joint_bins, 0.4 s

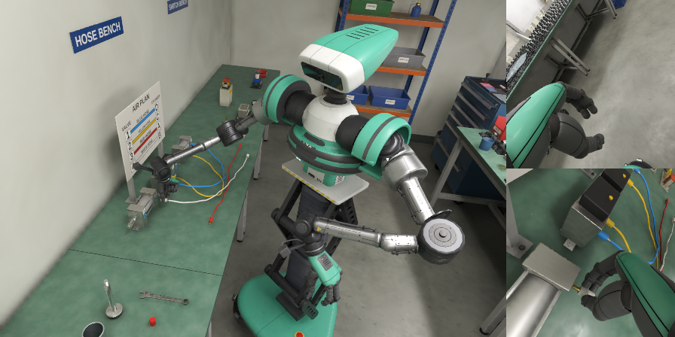R joints 23 42 -22 70 28 -101 140, 420 -478 63, 19 11 -98, -72 -65 -21, 7, tips 14 36 124, 23 57 125, 6 58 125, -10 43 56, -22 42 51. L joints 49 64 -77 127 46 -115 154, 311 299 173, 0 0 -100, 5 -100 0, 32, tips 15 -23 124, 24 -71 125, 6 -71 125, -10 -40 66, -22 -39 59. Torso joints 402. Base. Camera 869 597 992, -55 -62 -56, -77 63 6

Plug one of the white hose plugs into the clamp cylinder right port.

133 126 126 121 125 128 128 0 128 128 128 128 128 128 128 128 128 128 128 128 128 128 128 128 128 128 128 128 128 128 86 128 128 128 128 128 128 128 128 128 128 128 128 128 128 128 128 128 128 128
